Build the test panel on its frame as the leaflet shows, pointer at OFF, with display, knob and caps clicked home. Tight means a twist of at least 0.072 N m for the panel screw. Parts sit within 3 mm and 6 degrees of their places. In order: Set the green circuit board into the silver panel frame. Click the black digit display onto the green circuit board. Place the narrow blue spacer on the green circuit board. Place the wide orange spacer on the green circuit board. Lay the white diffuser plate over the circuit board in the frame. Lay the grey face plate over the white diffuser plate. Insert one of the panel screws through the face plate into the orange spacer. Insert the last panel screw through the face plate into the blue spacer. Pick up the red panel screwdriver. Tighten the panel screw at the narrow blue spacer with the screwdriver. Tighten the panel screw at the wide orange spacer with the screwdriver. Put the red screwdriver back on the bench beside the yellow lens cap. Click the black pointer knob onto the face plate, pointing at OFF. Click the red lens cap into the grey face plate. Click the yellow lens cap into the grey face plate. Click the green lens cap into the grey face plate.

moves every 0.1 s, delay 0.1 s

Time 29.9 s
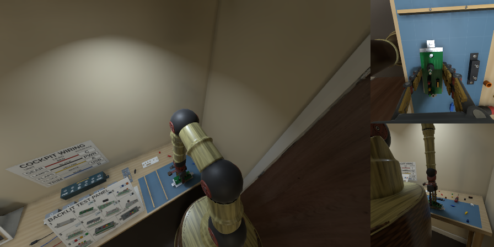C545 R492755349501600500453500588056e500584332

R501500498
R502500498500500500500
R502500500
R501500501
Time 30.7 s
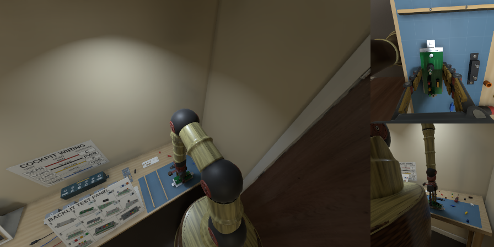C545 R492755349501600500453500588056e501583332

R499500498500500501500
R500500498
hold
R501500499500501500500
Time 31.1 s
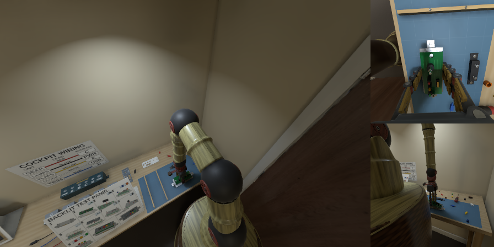C545 R492755349500600500453500588056e500583332

hold
R501500500500500500500
R500500500
R499500500
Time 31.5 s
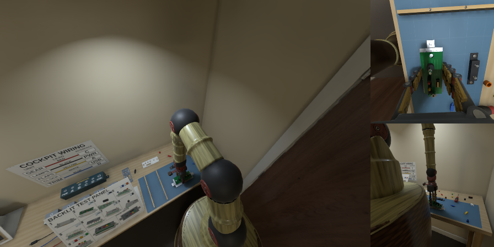C545 R493755349500600500453500588056e501583332

hold
R499500499500501501500
R499501499
R500501499500500500500
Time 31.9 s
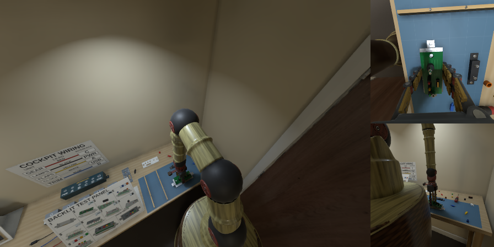C545 R492755349500600500453500588056e500583332

R500502499500500500500
R500503499
R500506499
R500508499
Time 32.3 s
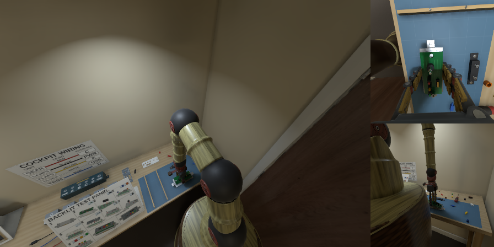C545 R492755349500600500453500588056e501584332

hold
hold
R500502499
R500497499
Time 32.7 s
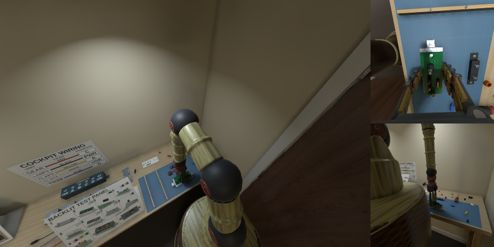C545 R492755350500600500453500588056e500584333

R500490499
R500485499
R500482499
R500485499
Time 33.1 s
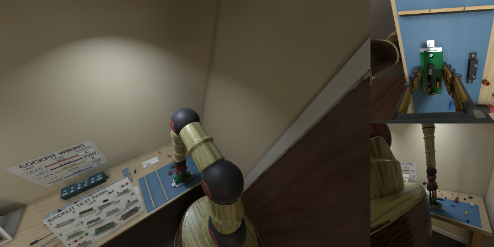C545 R493753348500600500453500588055e502581330

R500490499
hold
hold
hold
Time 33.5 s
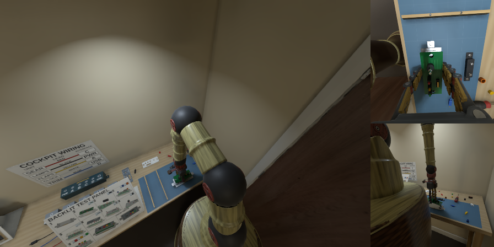C545 R492749349500600500453500588055e502578329

hold
hold
hold
hold
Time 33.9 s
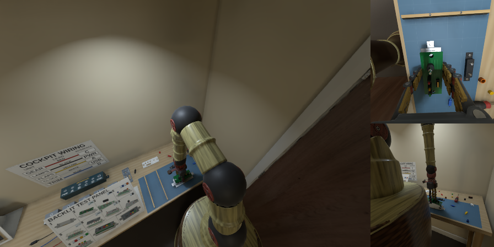C545 R492749349500600500453500588055e503578328

hold
hold
R501499498501500498500
R501499498502500495500
R501499498503499494500e492506486
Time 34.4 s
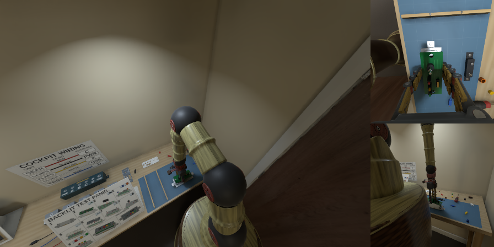C545 R492749348502600501453500588055e502578328

R501498499504499493500
R501499499504500493500
R501500500504500494500
R501504499
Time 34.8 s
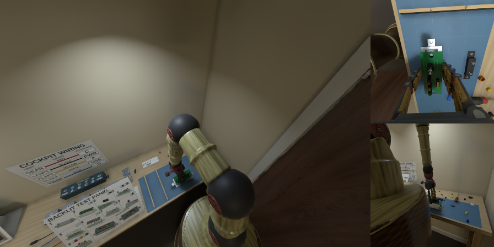C545 R492749349512599506453500588055e500580321

R502508499
R501508500
R501507500
R501505499
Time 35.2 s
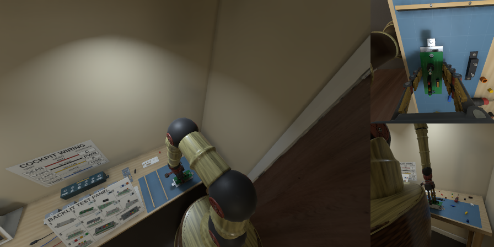C545 R492752349513599507453500588055e500584319

R502504498
hold
hold
R501501499
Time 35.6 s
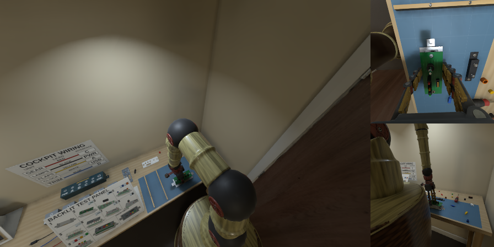C545 R492753349512599507453500588056e499585320

R501500499
hold
hold
hold
R500500498501499499500
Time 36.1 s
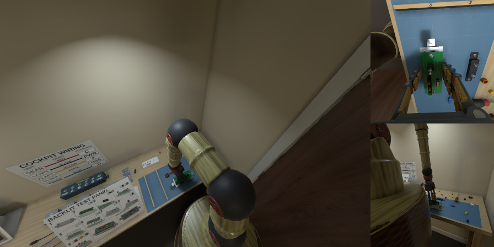C545 R492753349513599507453500588056e499585320

R501500498501500499500
hold
R502500498
hold
R502500499
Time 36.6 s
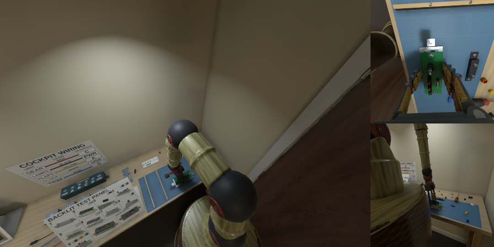C545 R492753349513599507453500588056e499585319

R502500499500499500500
R502500500500500500500
R501500500
R500500500
R500499499
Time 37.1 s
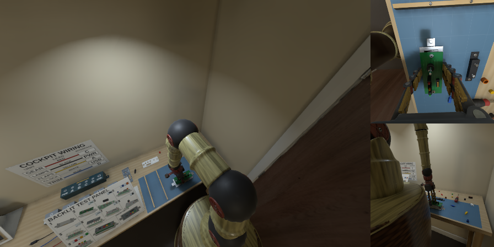C545 R493754349513599507453500588055e500585319

R501499499
hold
hold
R501504499
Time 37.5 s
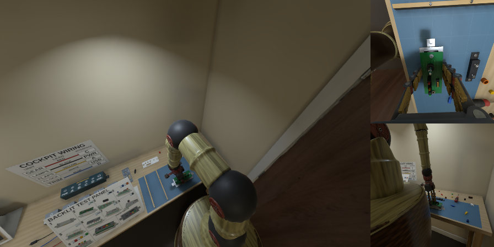C545 R492754349513599507453500588055e499586319

R501510499
R501512499
R501508499
R501503499
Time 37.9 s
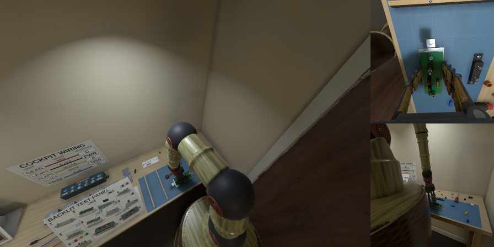C545 R492758349513599508453500588056e499589320

hold
hold
R501501499
R501500499
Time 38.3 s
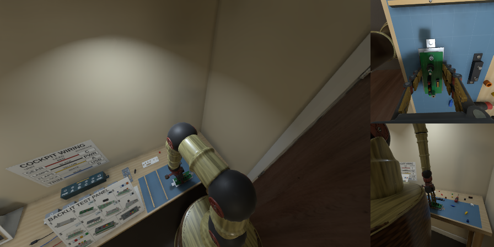C545 R492758349513599508453499588056e499589320

hold
R501500500
hold
R500500499500499500500
R501500498500500500500
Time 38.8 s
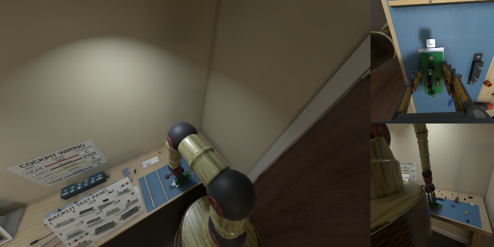C545 R492758349513599508453500588056e499589320

hold
R502500498
hold
R502500499
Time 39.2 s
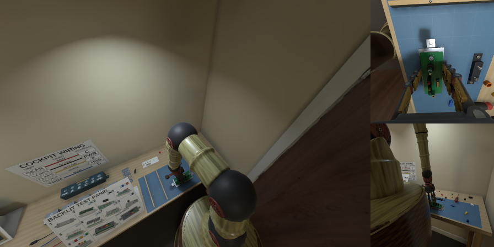C545 R492758349513599508452499588055e499589319

hold
R501501500
hold
hold
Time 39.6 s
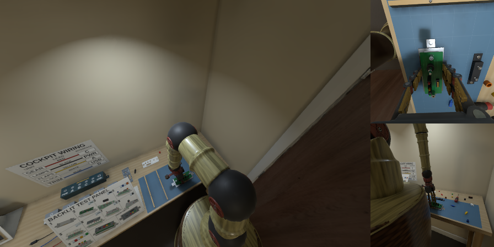C545 R492758349513599508452499588055e499589319

R501502499
hold
R501503499
hold
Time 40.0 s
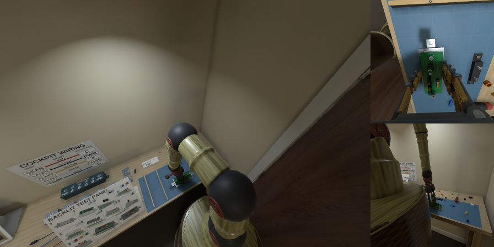C545 R492758349513599508452499588055e499589319

hold
R501501499
R501500499
R501500500
hold
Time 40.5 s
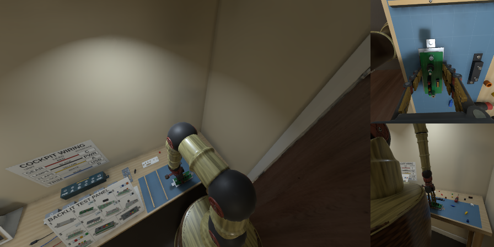C545 R492758349513599508452499588055e499589319

R500500499
R500500499500499500500
R500500498500500500500
R501500497
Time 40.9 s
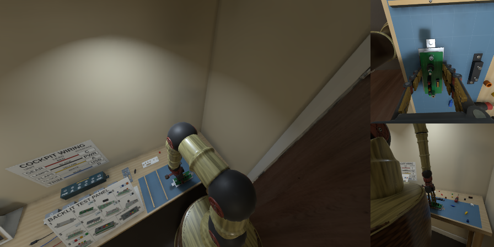C545 R492758349513599508452499588055e499589319

R502500497
R503500498
R503500499
R503500500499500499500
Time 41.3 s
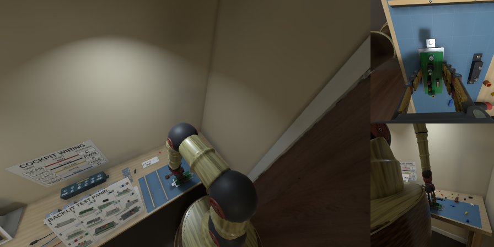C545 R492758349513599508452499588056e500589318

R502500500
R501500500500501500500
R500500499500501500500
R500500498
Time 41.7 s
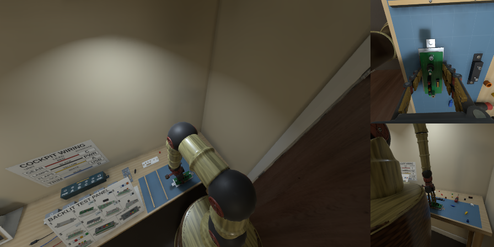C545 R492758349513599508452499588056e499589319

R500500498499500500500
R501500497
R502501497
R503501498500501500500e498502506
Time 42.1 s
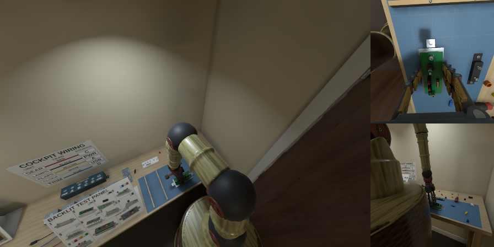C545 R492758349513599508452499588056e499589319

R503501499
R503501500499500500500
R502501500
R501502499
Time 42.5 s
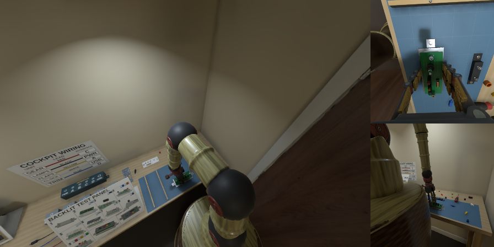C545 R492758349513599508452499588056e499589320

hold
R501503498
hold
hold
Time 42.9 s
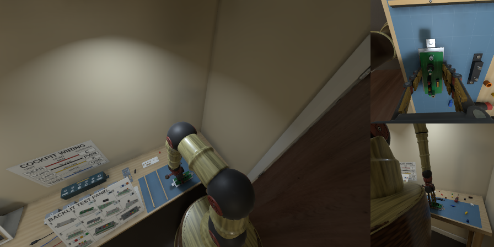C545 R492758349513599508452499588056e498589320

R501501499
R501500499
R501500500
R500500501
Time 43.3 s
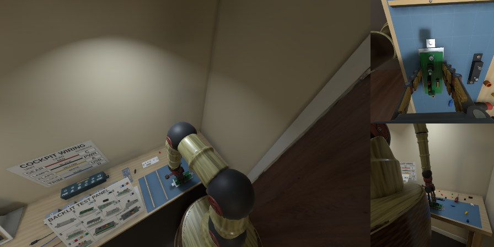C545 R492758349513599508452499588056e498589320

R500500500
R499500498500500500500
R500500497
R501500497500501500500
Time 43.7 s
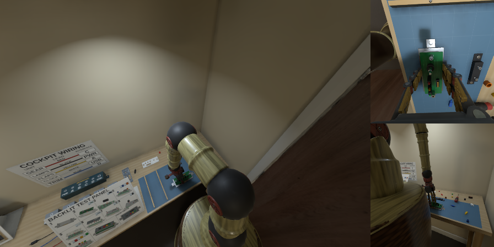C545 R492758349513599508452499588056e498589320

R502500497
R503500498499500500500
R503500499
R503500500
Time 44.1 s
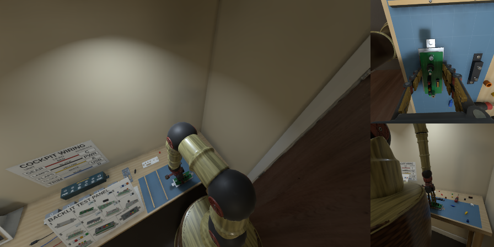C545 R492758349513599508452499588056e499589319

R502500500
R501500500500501500500
R500500499
R500500498500500500500
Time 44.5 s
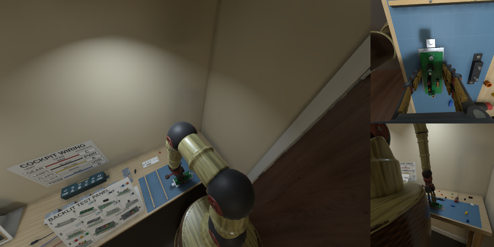C545 R492758349513599508452499588056e499589320

hold
R501500497
R502500498
hold
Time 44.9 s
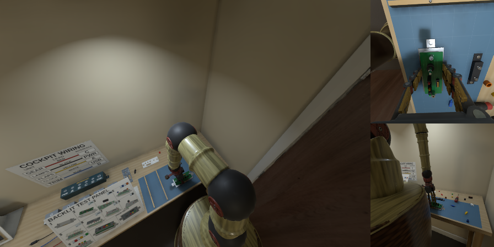C545 R492758349513599508452499588056e498589319

R503500499
R502501499
R502501500
R501501500
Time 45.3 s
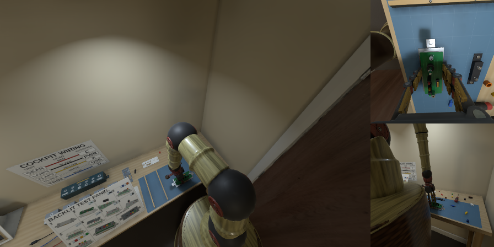C545 R492758349513599508452499588056e499589320

R501501499
R500501499499501500500
R501501499
R501502499500500500500
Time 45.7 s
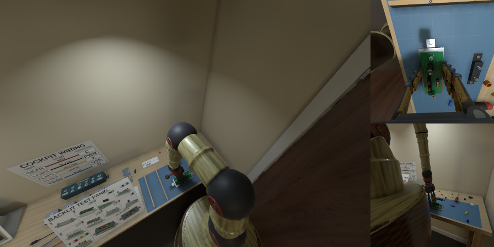C545 R492758349513599508452499588056e498589320

hold
R501503499
hold
hold
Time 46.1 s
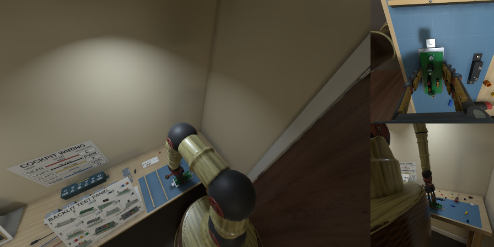C545 R492758349513599508452499588055e498590320

R501497499
R502491499
R501485499
R501482499
R501484499
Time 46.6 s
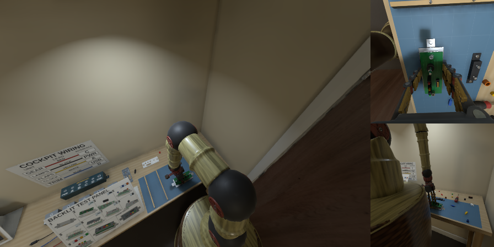C545 R493756348513599508452500588055e500587318

R501486499
R501491500
hold
hold
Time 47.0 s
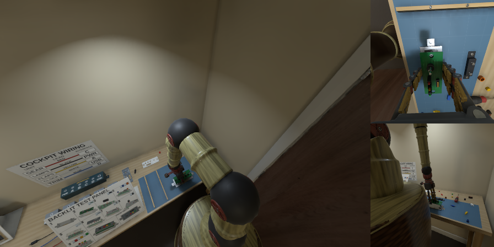C545 R492751349513599508452499588055e500583318

hold
hold
hold
hold
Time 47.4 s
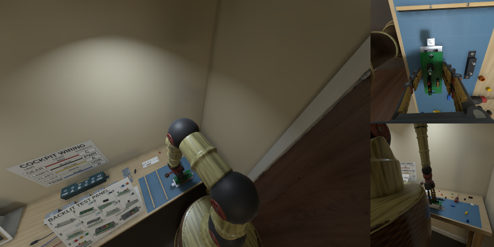C545 R492751349513599508452500588055e500583318

hold
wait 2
R501499499500500499500
R502500500
R502504500500500499500
